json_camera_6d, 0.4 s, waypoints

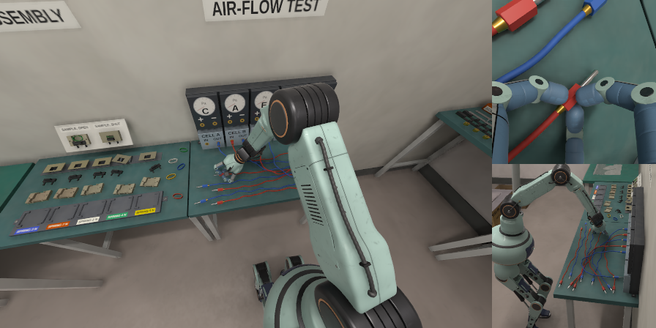R -122 51 809, -62 50 61, -46 -85 24, 11, tips 0 -15 132, 10 5 132, -12 8 132. Base. Head -10 54. Camera 693, 0 -59 -81
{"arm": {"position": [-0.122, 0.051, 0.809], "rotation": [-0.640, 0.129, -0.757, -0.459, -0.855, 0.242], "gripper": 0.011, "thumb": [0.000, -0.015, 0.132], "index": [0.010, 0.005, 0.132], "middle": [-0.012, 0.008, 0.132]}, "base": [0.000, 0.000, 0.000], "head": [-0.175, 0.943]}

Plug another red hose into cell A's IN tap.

{"arm": {"position": [-0.122, 0.053, 0.811], "rotation": [-0.639, 0.131, -0.758, -0.460, -0.855, 0.240], "gripper": 0.000, "thumb": [0.000, -0.011, 0.130], "index": [0.007, 0.004, 0.130], "middle": [-0.008, 0.005, 0.129]}, "base": [0.000, 0.000, 0.000], "head": [-0.177, 0.940]}
